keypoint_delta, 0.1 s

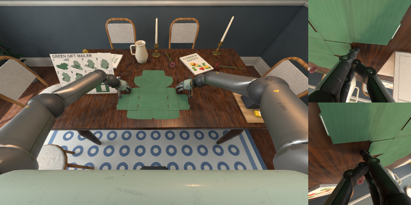R 218 704 635, -35 81 47, -94 -30 -18, 0, tips 0 24 137, 23 9 156, 0 33 156, -23 9 156. L -223 703 623, 17 86 48, -99 15 8, 0, tips 0 -24 137, 23 -9 155, 0 -32 156, -23 -9 156. Base. Head 0 55. Camera 1497, 0 82 57, 100 0 0

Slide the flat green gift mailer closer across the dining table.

R493500494500501501500501501t500507493i500500500m500489500r500500500 L504501496501501500501501500t500492493i500499500m500515498r500500500 B500500500 E500500
